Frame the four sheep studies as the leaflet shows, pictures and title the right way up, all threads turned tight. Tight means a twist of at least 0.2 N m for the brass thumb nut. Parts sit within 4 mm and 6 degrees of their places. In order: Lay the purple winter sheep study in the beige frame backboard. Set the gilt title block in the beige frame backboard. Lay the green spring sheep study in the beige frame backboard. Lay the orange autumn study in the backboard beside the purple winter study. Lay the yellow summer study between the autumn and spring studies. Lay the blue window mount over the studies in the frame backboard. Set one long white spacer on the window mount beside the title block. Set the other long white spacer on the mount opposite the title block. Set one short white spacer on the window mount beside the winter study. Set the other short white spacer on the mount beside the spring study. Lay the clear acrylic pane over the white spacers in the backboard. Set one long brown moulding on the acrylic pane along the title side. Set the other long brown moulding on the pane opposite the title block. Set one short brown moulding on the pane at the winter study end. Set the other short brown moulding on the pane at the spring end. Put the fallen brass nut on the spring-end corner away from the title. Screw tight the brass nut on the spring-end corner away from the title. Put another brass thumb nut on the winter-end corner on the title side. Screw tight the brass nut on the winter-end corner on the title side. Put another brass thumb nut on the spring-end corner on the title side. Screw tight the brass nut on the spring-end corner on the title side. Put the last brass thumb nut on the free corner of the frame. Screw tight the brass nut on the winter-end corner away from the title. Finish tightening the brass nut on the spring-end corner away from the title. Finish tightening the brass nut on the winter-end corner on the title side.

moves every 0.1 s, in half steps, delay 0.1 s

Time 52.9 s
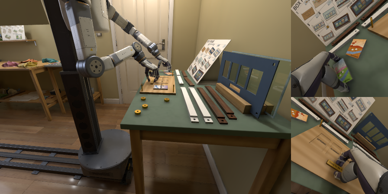C523 R513563462500600501599500483023t515528624i524565625m506566625r490540565l479539559e440527399 L543567550500600500401500517093t515507624i523400626m507399625r490460566l479461560e462472593

hold
hold
R500478500t500497500i500504500m500504500e508500498 Lt500489500i500510500m500511500
R500456500502500499500e512500501 Lt500489502i500505501m500505500r500500499l500500499
R502438499e513500503 Lt500497500i500502500r500499500l501500500
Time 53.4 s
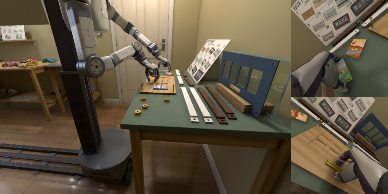C523 R513561462500600501599500483024t515527624i524566625m506566625r490540566l479539559e441527398 L543567550500600500401500517088t515505625i523402626m506401626r490460566l479461560e462472593

R503430496501500497500e514500506 Lt500497500i500501500m500502500
R511428490503500496500e518498504 Lt501479500i500511501m500513499r500500499l500499499
R519430479505500497500e521498496 Lt502459496i499520501m499522498r500500497l500500497
R534438465506500495500e525494483 Lt502452492i499524500m499524496
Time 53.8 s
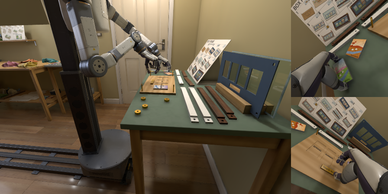C523 R514547461502600503599498483030t515525625i524569625m506570625r490540566l479539559e444527399 L543567550500600500401500517078t515499625i523406626m507406625r490459566l479461559e462472593

R545450452508500494500 Lr500500497l501500497
R555460445510500493500 Lt502452491i499524499m500524496r500500497
R557468441510500493500 Ll501499498
R558472438510500493500 Lt503453491r500500497l500499498
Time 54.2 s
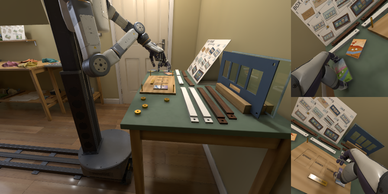C523 R523536452507599508598495483030t515525625i524569625m506570625r490540566l479539559e448526393 L543567550500600500401500517075t515497625i524407626m506407625r490460562l479461556e462472593

R558472438512500492500 L500496500
R560470437511500490500 L500476500r500499497l500500498
R558470438509500491500e518482452 L500452500
R558472438510500493500e519480454 L499434498t503455492i498523499r500499498l500499498
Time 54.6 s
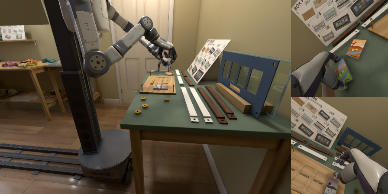C523 R536529439512598516598490483030t515525625i524569625m506570625r490540566l479539559e452523384 L543565550500600500401500517075t515497625i524407626m507407625r490459559l479460553e462471594

R559472436512502492500e516480458 L500428491499500498500
R559472436511502490500 L496436466497500499500t503456493i498522500m499523497r499499499
R558472438509500491500 L491452439496500500500t503458494i499521500m499522497l500499499
R558472438510500493500 L488476416495500498500t503459494i499520500m499521497r500499499
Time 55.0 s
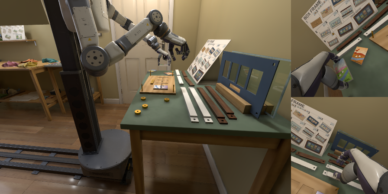C523 R548523426518596523597486481030t515525625i524569625m506570625r490540566l479539559e456519375 L543551547501600499401501516076t515497625i523407626m507407625r490458557l478459552e460465597

R560470437510500493500 L487494405495500498500r500499499e528522481
R558472438510500493500 L486502399495502498500t502460495e535526475
R559472440511500490500 L488502398493502499500
R559474440511500490500 L485504402493500499500
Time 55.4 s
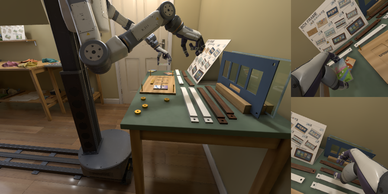C523 R561517413523593530597482481030t515525625i524569625m506570625r490540566l479539559e460514368 L540548528502600495401503517076t516497625i523407626m506407625r490457556l478458551e465469593

R559476445510502493500 L485502402495500498500
R562480450508502494500 L486502399494500497500
R566484457508500494500 L487504401492500497500e537538454
R567488463506500495500 L487508405493500499500
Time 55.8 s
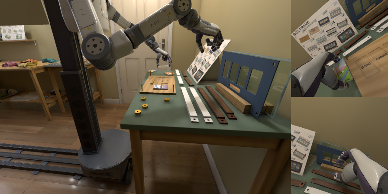C523 R574511401528589537595478479030t515525625i524569625m506570625r490540566l479539559e466509365 L537548506503600491402505517076t516498625i523407626m506407625r490457556l478458551e472478585

R568492470506500495500 L489514413495502498500
R565498478504500495500 L489532440
R566500484504502495500 L494544467497500499500
R566502488504502495500 L498548488
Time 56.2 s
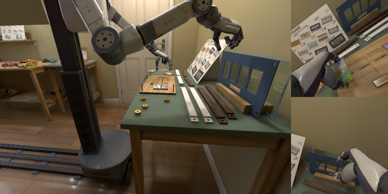C523 R589510394531586541595476478030t515525625i524569625m506570625r490540566l479539559e475505366 L534552488504599487402506517076t516498625i523407626m506407625r490457556l478458551e477486575

R565504491 L499540498
R555504494501500497500 L500524500
R542502494501500497500 L500510500e504500498
R523502497 L500502500
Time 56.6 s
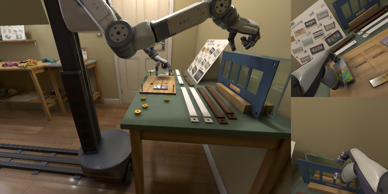C523 R602510392533584543594475478030t515525625i524569625m506570625r490540566l479539559e485501370 L534560487504599486402506517076t516498625i523407626m506407625r490457556l478458551e476491572

hold
hold
hold
R499520498 L498506501502500499500
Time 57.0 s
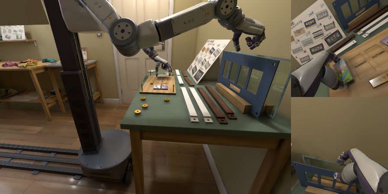C523 R605510392533584543594474478030t515525625i524569625m506570625r490540566l479539559e487500371 L534560487504599486402507517076t516498625i523407626m506407625r490457556l478458551e477491572

R499540498500502500500 L497512499
R500546500 L496514497502502499500
R500536500 L499510498
R500520500 L499506503
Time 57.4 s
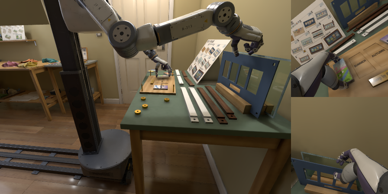C523 R605517392534584543594474477030t515525625i524569625m506570625r490540566l479539559e486501372 L533562486505599487402507518076t516498625i523407626m506407625r490457556l478458551e476492572

R500508500 L497502504
L497500506
L497500506
L498502501508498503500
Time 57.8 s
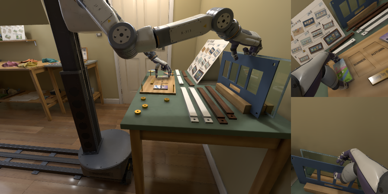C523 R605520392534584543594474477030t515525625i524569625m506570625r490540566l479539559e485502373 L533563487505599487402507518076t516498625i523407626m506407625r490457556l478458551e476492572

L499506498516498505500t500460495m500521497
L501504497512500505500
hold
hold
